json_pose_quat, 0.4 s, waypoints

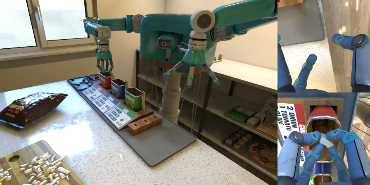R 379 -229 123, 1 0 -100, -55 84 0, 17, tips 0 -14 123, 15 0 123, 0 16 123, -9 0 121. L 391 299 209, 2 -4 -100, -92 -39 0, 40, tips 0 26 123, 95 0 110, 0 -26 123, -96 0 109. Base. Camera 976 567 449, -68 -60 -42, -67 74 2
{"right": {"position": [0.379, -0.229, 0.123], "rotation": [0.004, -0.285, 0.959, 0.001], "gripper": 0.017, "thumb": [0.000, -0.014, 0.123], "index": [0.015, 0.000, 0.123], "middle": [0.000, 0.016, 0.123], "ring": [-0.009, 0.000, 0.121]}, "left": {"position": [0.391, 0.299, 0.209], "rotation": [0.012, 0.833, -0.553, 0.017], "gripper": 0.040, "thumb": [0.000, 0.026, 0.123], "index": [0.095, 0.000, 0.110], "middle": [0.000, -0.026, 0.123], "ring": [-0.096, 0.000, 0.109]}, "base": [0.000, 0.000, 0.000]}

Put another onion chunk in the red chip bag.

{"right": {"gripper": 0.025, "thumb": [0.000, -0.018, 0.123], "index": [0.019, 0.000, 0.123], "middle": [0.000, 0.020, 0.122], "ring": [-0.013, 0.000, 0.121]}, "left": {"position": [0.391, 0.300, 0.209], "thumb": [0.000, 0.027, 0.123], "index": [0.097, 0.000, 0.108], "middle": [0.000, -0.027, 0.123]}}
